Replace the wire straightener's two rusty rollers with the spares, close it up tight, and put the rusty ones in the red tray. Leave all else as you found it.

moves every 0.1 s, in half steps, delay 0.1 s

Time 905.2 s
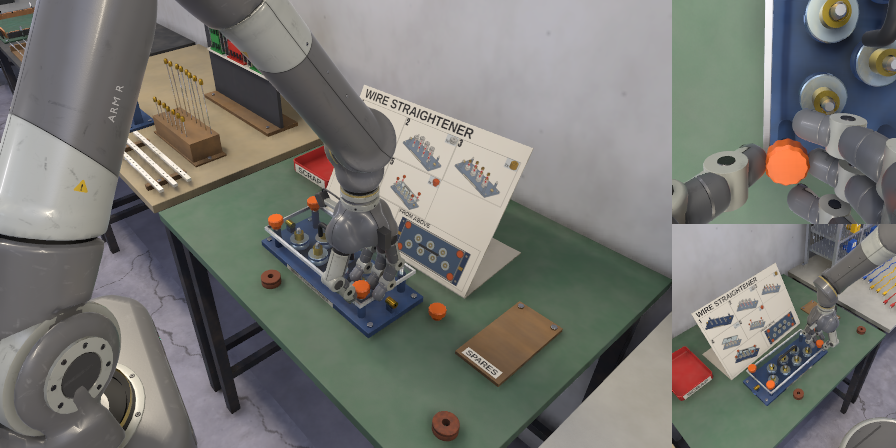C537 R502658419499600500589501545026t500476676i530514676m500526679r470514676e451514381

R502500502500612498500e463510534
R502500502500614500500
R502500502500614500500
R504500500500614500500
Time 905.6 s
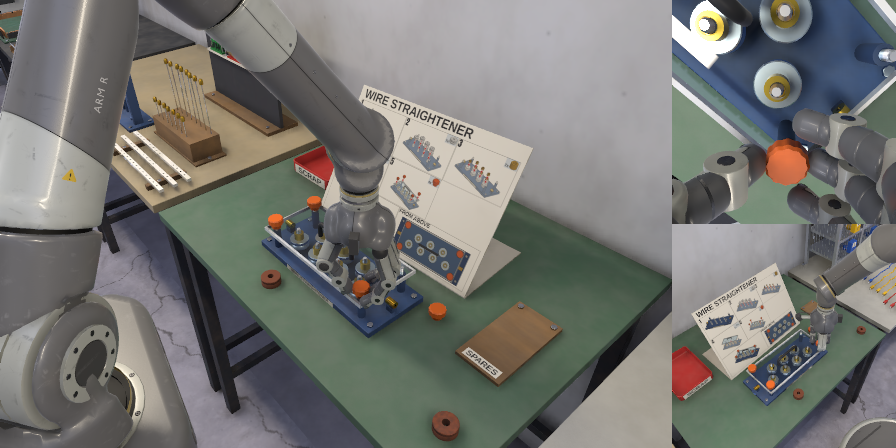C537 R502658419499600500592501461026t500476676i530514676m500526679r470514676e443516387

R504500500500612498500
R502500500498612500500
R502500498500612500500
R504500498500612500500e456530541
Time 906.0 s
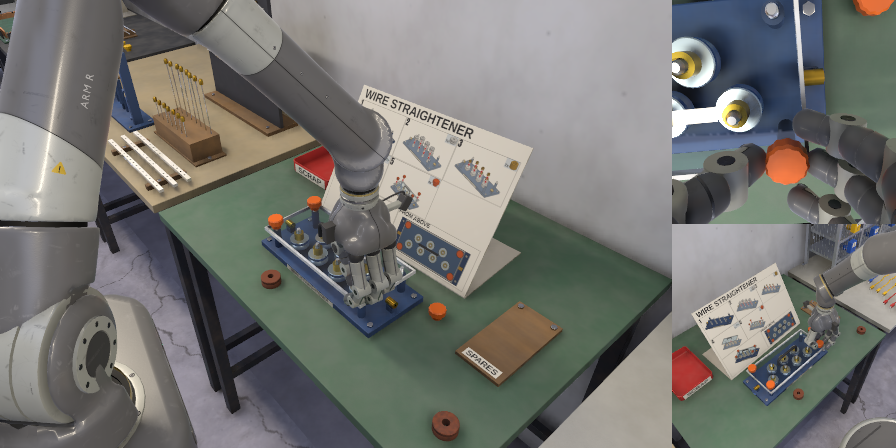C537 R502658419500600500531500405026t500476676i530514676m500526679r470514676e435521395

R502500496500614500500
R502500496500614500500
R502500496500612500500
R500500496498612500500
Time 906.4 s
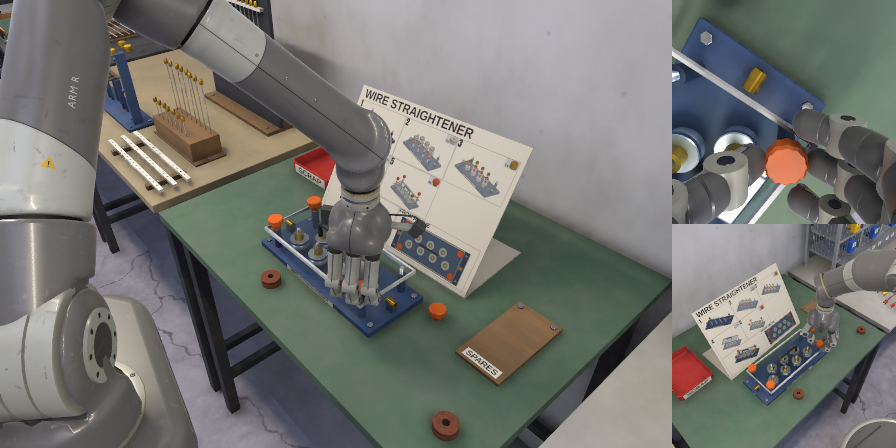C537 R503658419500600501448500414026t500476676i530514676m500525679r470514676e426529404

R500500496498612500500
R500500496500614500500
R499500494500606500500
R501500492498566500500
